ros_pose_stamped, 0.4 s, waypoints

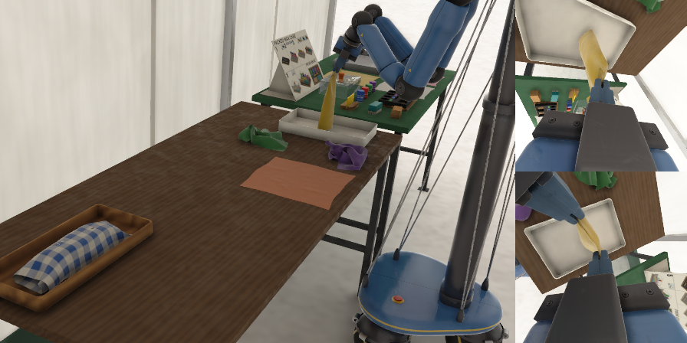R 501 -143 1083, 38 24 -89, 92 -23 33, 3. L 492 -55 1082, 38 -26 -89, 92 18 34, 2. Base. Camera -89 2235 1632, 33 -86 -40, -92 -39 7
right_pose: {position: {x: 0.5011, y: -0.1431, z: 1.0832}, orientation: {x: 0.748, y: 0.621, z: 0.232, w: 0.030}}
right_gripper: {position: 0.0029}
left_pose: {position: {x: 0.4923, y: -0.0547, z: 1.0818}, orientation: {x: 0.638, y: 0.732, z: 0.026, w: 0.237}}
left_gripper: {position: 0.0024}
base: {forward: 0.0000, left: 0.0000, turn_left: 0.000}

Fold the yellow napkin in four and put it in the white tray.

right_pose: {position: {x: 0.4931, y: -0.1430, z: 1.0789}, orientation: {x: 0.746, y: 0.624, z: 0.229, w: 0.025}}
right_gripper: {position: 0.0048}
left_pose: {position: {x: 0.4854, y: -0.0549, z: 1.0776}, orientation: {x: 0.639, y: 0.734, z: 0.022, w: 0.229}}
left_gripper: {position: 0.0001}
base: {forward: 0.0001, left: 0.0001, turn_left: 0.000}
